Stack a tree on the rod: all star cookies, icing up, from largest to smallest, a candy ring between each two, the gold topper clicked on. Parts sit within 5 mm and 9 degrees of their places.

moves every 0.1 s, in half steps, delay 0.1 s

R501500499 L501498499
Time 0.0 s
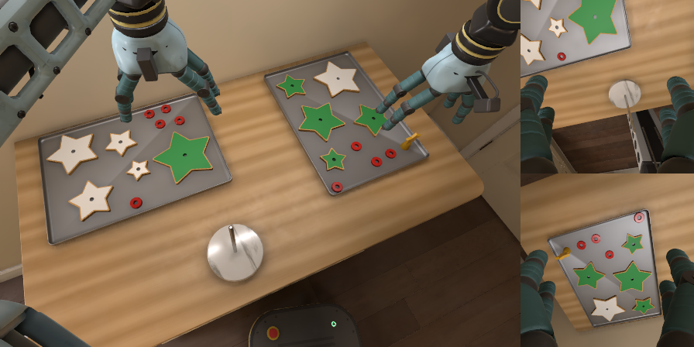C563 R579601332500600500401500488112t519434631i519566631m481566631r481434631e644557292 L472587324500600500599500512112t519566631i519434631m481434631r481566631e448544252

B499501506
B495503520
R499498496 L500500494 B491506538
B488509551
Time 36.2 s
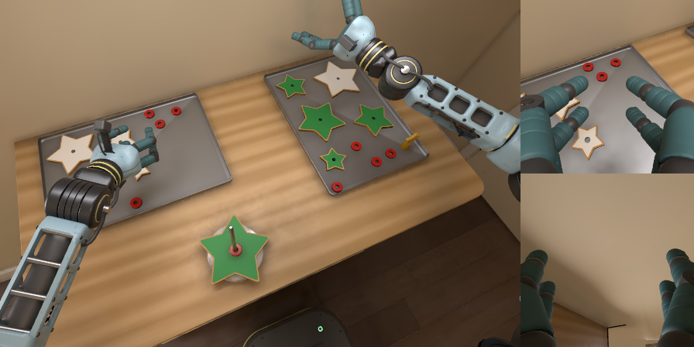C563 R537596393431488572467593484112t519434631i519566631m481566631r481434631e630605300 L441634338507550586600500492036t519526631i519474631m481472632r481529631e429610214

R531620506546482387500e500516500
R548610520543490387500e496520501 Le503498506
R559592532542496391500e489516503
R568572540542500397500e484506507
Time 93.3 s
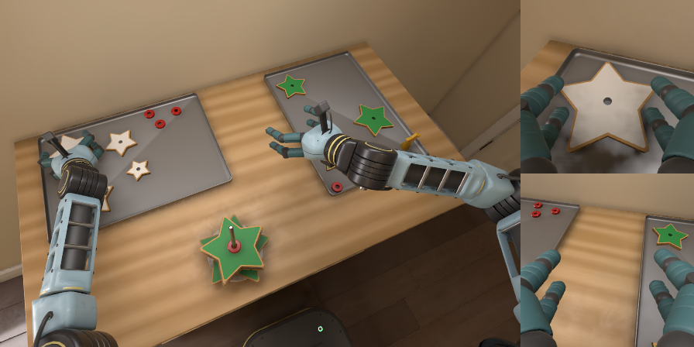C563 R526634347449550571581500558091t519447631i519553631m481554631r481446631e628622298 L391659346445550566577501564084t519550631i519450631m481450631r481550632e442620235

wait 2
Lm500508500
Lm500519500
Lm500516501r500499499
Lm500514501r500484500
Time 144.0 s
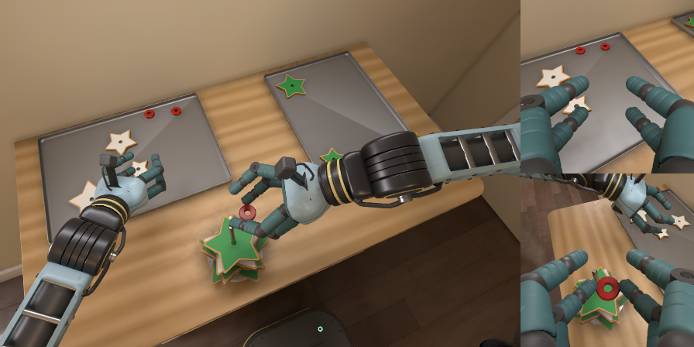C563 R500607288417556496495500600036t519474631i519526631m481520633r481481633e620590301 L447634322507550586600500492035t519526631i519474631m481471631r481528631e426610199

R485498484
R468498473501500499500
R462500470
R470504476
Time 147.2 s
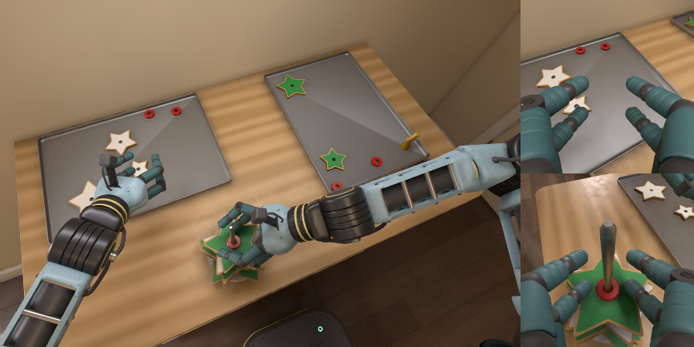C563 R493635284418556496495500600036t519474631i519526631m481527633r481475633e613600304 L447634322507550586600500492035t519526631i519474631m481471631r481528631e426610199

Rr500499499
Rm500500499
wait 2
R521486499 L484506493500494500500t500513500i500487500m500490499r500511499
R541472502 L463516486501486501500t500518500i500482500m500485499r500516499
R572464513500504500500 L437528478501474501500m500486500r500514500
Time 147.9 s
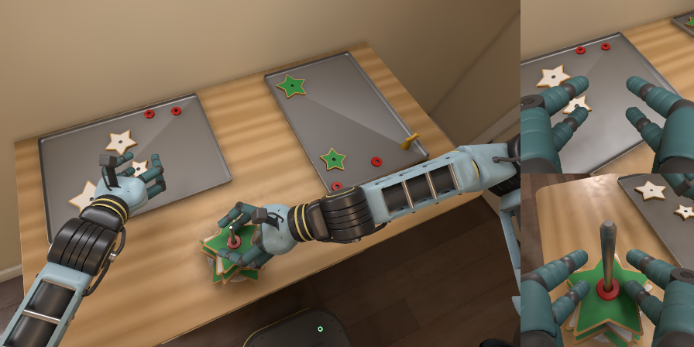C563 R494634284418556496495500600036t519474631i519526631m481527631r481473631e614599304 L446634322506550587600500493040t519528631i519473631m481470631r481530631e426610199

R592468530499510501500e599488472 L417536473500466500500t500508500
R594484559500520503500e603496465 L405540470500462500500
R584500585500530503500 L400542470500460500500
R576510602501536504500 L401544471499460501500
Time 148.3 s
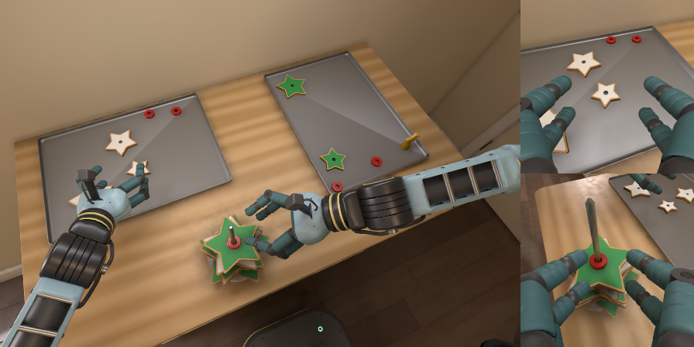C563 R508629289417556501501500600036t519474631i519526631m481527631r481473631e630597299 L432640317490549586599500511070t519543631i519457631m481457631r481543631e426611194

R573512608500538506500 L403542472499460501500
R573512608500538506500 L421534477500468500500
R573512608501538504500 L442524481500476500500
R573512608501538504500 L469512488500486500500
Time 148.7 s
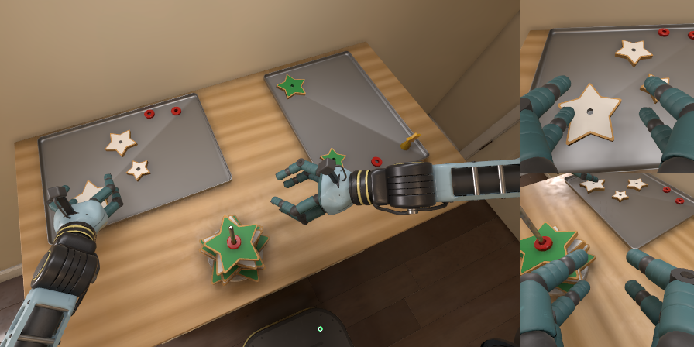C563 R521631308417553519523500597036t519474631i519526631m481527631r481473631e643601293 L415648312471550582594500533071t519544631i519457631m481456631r481543631e426612191

R570512605503538503500 L487504493
R559510588503532503500
R545506565503524503500 L501500499
R527504536501514501500
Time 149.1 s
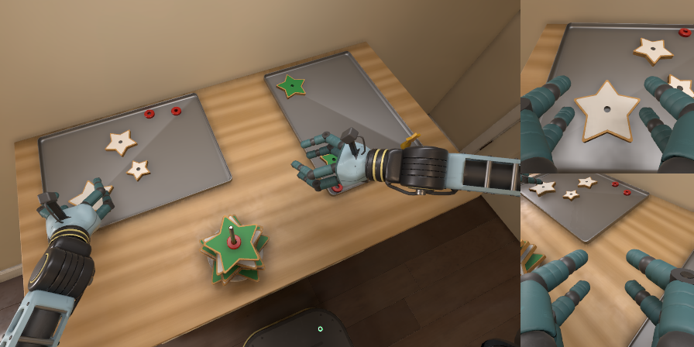C563 R533633327422551537543500590036t519474631i519526631m481527631r481473631e650603288 L410649311466550580592500539071t519544631i519457631m481456631r481543631e426612191

hold
R503500503
hold
R501498499
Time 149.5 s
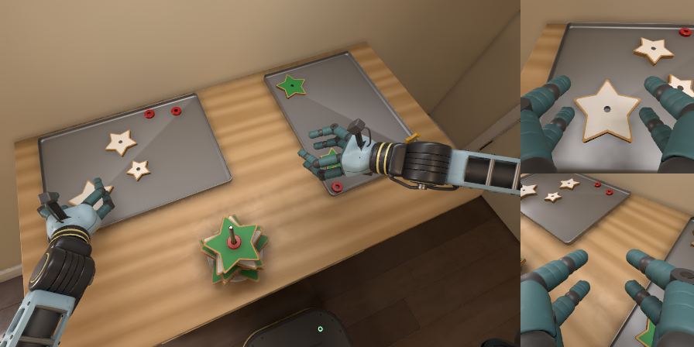C563 R536634332424550542549500587036t519474631i519526631m481527631r481473631e651604287 L410650311466550580592500539071t519544631i519457631m481456631r481543631e426612191

hold
L501500499
L500512503
L497528506
L497536508
L497536506
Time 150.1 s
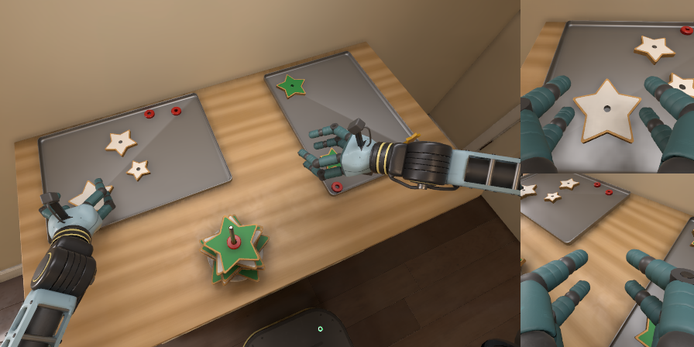C563 R536634332424550542549500587036t519474631i519526631m481527631r481473631e651604287 L410652312466550580592500539071t519544631i519457631m481456631r481543631e427613192

L500532503
L500524500
L501514499
hold
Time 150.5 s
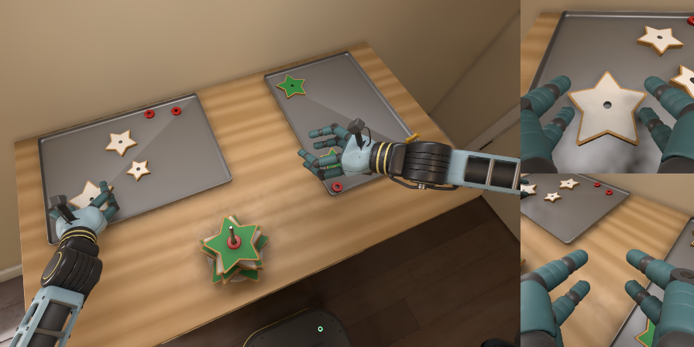C563 R536634332424550542549500587036t519474631i519526631m481527631r481473631e651604287 L410657313466550580592500539071t519544631i519457631m481456631r481543631e427616194

hold
hold
Lm500516500r500484500
Lm500512501r500488501
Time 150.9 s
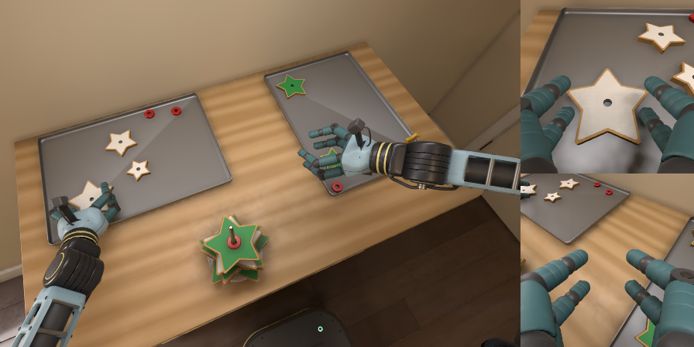C563 R536634332424550542549500587036t519474631i519526631m481527631r481473631e651604287 L410659313466550580592500539071t519544631i519457631m481457631r481543631e427616194

Lm500512501r500488501
Lm500511501r500490501
Lr500489501
Lm500512500r500488500
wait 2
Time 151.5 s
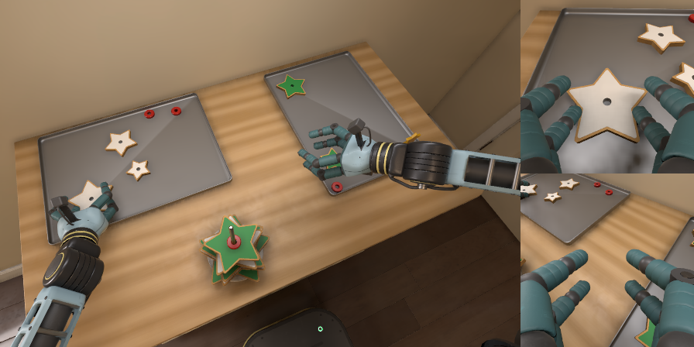C563 R536634332424550542549500587036t519474631i519526631m481527631r481473631e651604287 L410659313466550580592500539071t519544631i519457631m481464634r481536634e427616194

hold
L501478499
L504454496501502501500
L513432493501508501500
L526426486500516500500
L541430479500528500500
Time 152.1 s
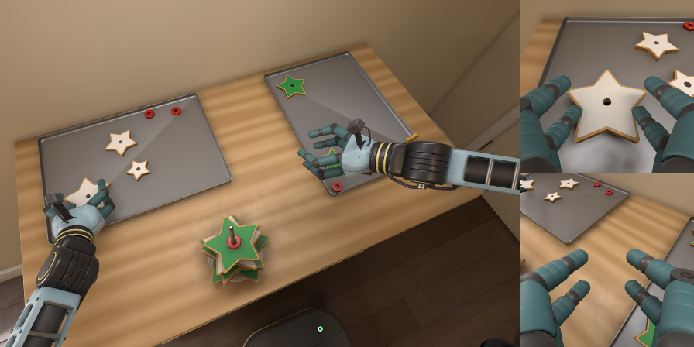C563 R536634332424550542549500587036t519474631i519526631m481527631r481473631e651604287 L410652312467549580593501538071t519544631i519457631m481464634r481536634e427614192

L555440474500538500500
L564448471500542500500
L565452469500544500500
L567454468500546500500
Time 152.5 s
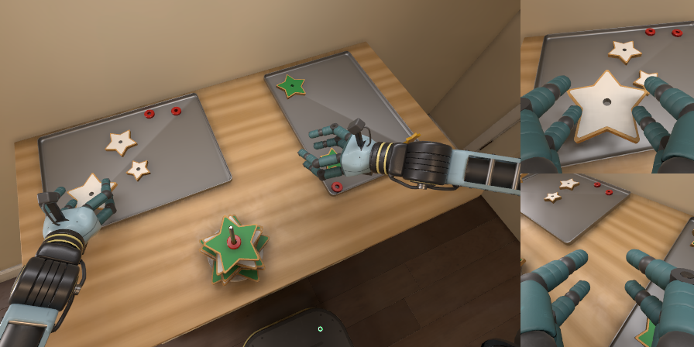C563 R536634332424550542549500587036t519474631i519526631m481527631r481473631e651604287 L419642308483550585598501519071t519544631i519457631m481464634r481536634e427609185

L567456468500546500500
L568454469500546500500
L568454469500546500500
L568454469501548499500
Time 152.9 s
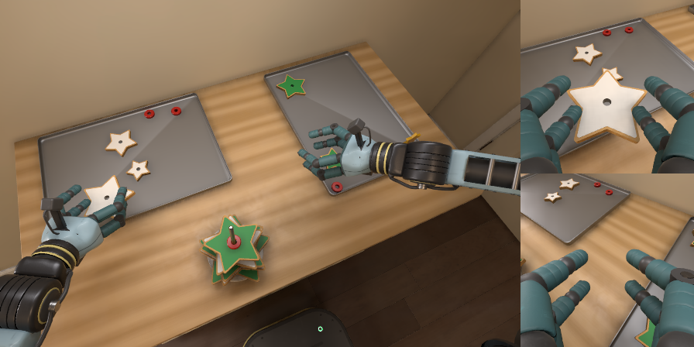C563 R536634332424550542549500587036t519474631i519526631m481527631r481473631e651604287 L431634303506550586600501492071t519544631i519457631m481464634r481536634e428605179

L570454471500548497500
L568454469499546499500
L568454469500546500500
L568454469500546500500
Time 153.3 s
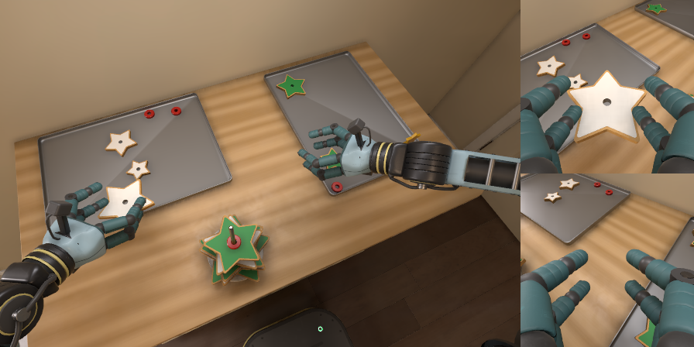C563 R536634332424550542549500587036t519474631i519526631m481527631r481473631e651604287 L443626298530551581594501465071t519544631i519457631m481464634r481536634e428604177

L568454469500546500500
L568454469499546499500
L568456469499546499500
L568456469500548500500
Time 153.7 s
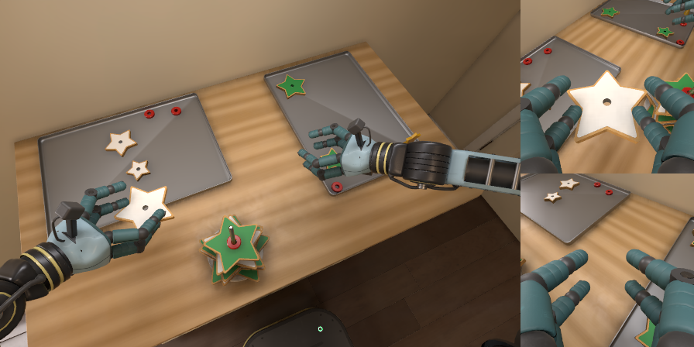C563 R536634332424550542549500587036t519474631i519526631m481527631r481473631e651604287 L454619293548551572583501444071t519544631i519457631m481464634r481536634e428603178

L568456469500548500500
L568456469500546500500
Re500500503 L565456469499544499500e494498545
L554464475500536500500
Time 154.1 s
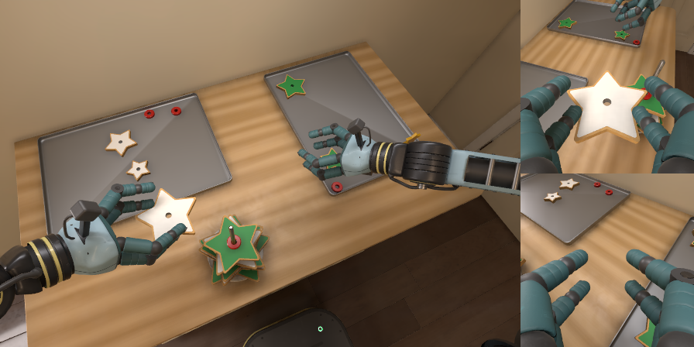C563 R536634332424550542549500587036t519474631i519526631m481527631r481473631e651604287 L468610287568551553561501421071t519544631i519457631m481464634r481536634e427604184

L543472481500528500500
L526484489500516500500
hold
hold
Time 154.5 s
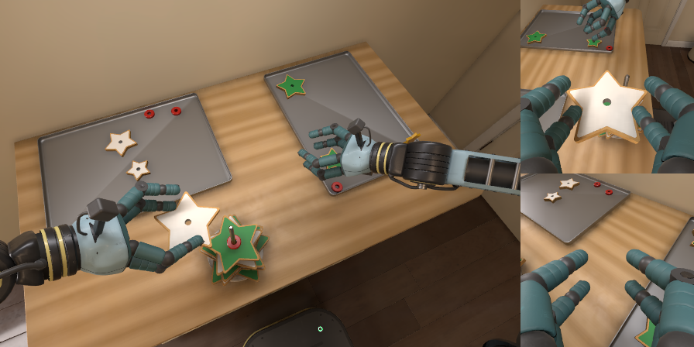C563 R536634332424550542549500587036t519474631i519526631m481527631r481473631e651604287 L476606283576551540546501411071t519544631i519457631m481464634r481536634e426604190

hold
L521500496501500496500
L542500495503500494500
L562502495504500493500
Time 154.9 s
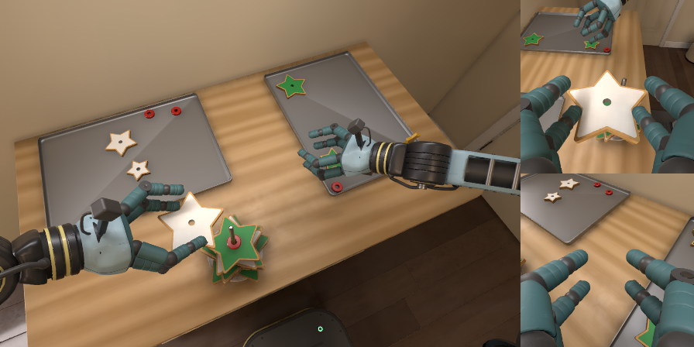C563 R536634332424550542549500587036t519474631i519526631m481527631r481473631e651604287 L478605283577550539545501411071t519544631i519457631m481464634r481536634e426604190

L568502495503500492500
L559502495503500492500
L544504496
L525506497501500496500
